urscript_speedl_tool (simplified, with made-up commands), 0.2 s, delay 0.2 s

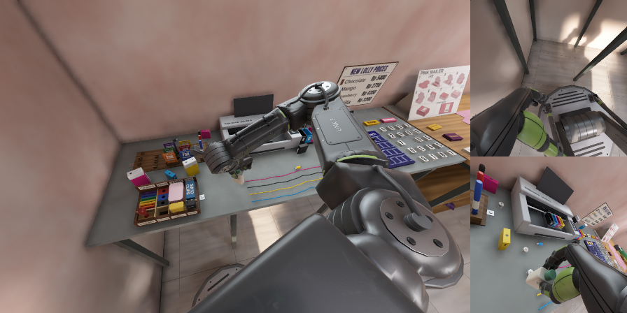R 11 493 363, 10 100 -1, 46 -4 88, 20, tips 15 30 124, 23 64 125, 7 64 125, -10 43 56, -22 42 51. L -206 787 -106, 67 74 -4, 53 -52 -67, 96, tips 15 12 123, 21 -106 124, 4 -106 125, -13 -107 122, -28 -104 102. Base. Head -33 48. Camera 1419, 0 74 67, 100 0 0

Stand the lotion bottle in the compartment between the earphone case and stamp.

right: speedl(in_tool([0.179, -0.138, -0.054, -0.04, -0.14, -0.50]), a=5)
right: rq_move(243)
right: set_thumb([0.000, -0.026, 0.010])
right: set_index([-0.002, 0.013, 0.006])
right: set_middle([0.000, 0.010, 0.005])
right: set_ring([0.000, 0.000, 0.000])
right: set_little([0.000, 0.000, 0.000])
left: speedl(in_tool([0.000, 0.000, 0.000, 0.00, 0.00, 0.00]), a=5)
left: rq_move(0)
left: set_thumb([0.000, 0.000, 0.000])
left: set_index([0.000, 0.000, 0.000])
left: set_middle([0.000, 0.000, 0.000])
left: set_ring([0.000, 0.000, 0.000])
left: set_little([0.000, 0.000, 0.000])
set_base([0.000, 0.000, 0.00])
set_head([0.00, 0.00])
